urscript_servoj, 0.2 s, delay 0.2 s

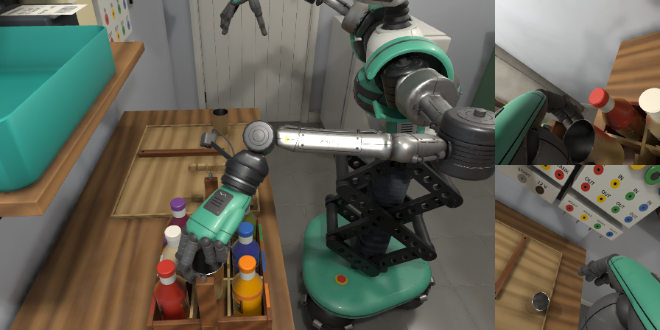R joints 126 25 -76 100 -99 100 -107, 484 -4 371, 0 0 -100, 100 0 0, 96, tips 15 -12 123, 21 106 124, 4 106 125, -13 107 122, -28 104 102. L joints 79 103 -67 98 55 -69 61, 428 670 175, 1 15 -99, -53 -84 -13, 48, tips 15 -15 124, 24 -79 125, 6 -79 125, -10 -42 56, -22 -41 51. Torso joints 193. Base. Camera 299 1026 641, 14 -80 -58, -99 -17 0
servoj([2.1960, 0.4379, -1.3316, 1.7426, -1.7335, 1.7480, -1.8742]) # right
rq_move(0) # right
set_thumb([0.015, -0.012, 0.123]) # right
set_index([0.021, 0.106, 0.124]) # right
set_middle([0.004, 0.106, 0.125]) # right
set_ring([-0.013, 0.107, 0.122]) # right
set_little([-0.028, 0.104, 0.102]) # right
servoj([1.3767, 1.7925, -1.1765, 1.7148, 0.9533, -1.2071, 1.0581]) # left
rq_move(127) # left
set_thumb([0.015, -0.015, 0.124]) # left
set_index([0.024, -0.079, 0.125]) # left
set_middle([0.006, -0.079, 0.125]) # left
set_ring([-0.010, -0.042, 0.056]) # left
set_little([-0.022, -0.041, 0.051]) # left
set_torso([0.193])
set_base([0.000, 0.000, 0.0000])

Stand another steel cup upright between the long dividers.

servoj([1.3334, 1.7936, -1.2351, 1.7205, 0.9182, -1.1280, 1.1328]) # left
rq_move(166) # left
set_thumb([0.016, -0.032, 0.122]) # left
set_index([0.023, -0.069, 0.124]) # left
set_middle([0.006, -0.070, 0.123]) # left
set_little([-0.021, -0.041, 0.052]) # left
set_base([0.000, 0.000, -0.0001])
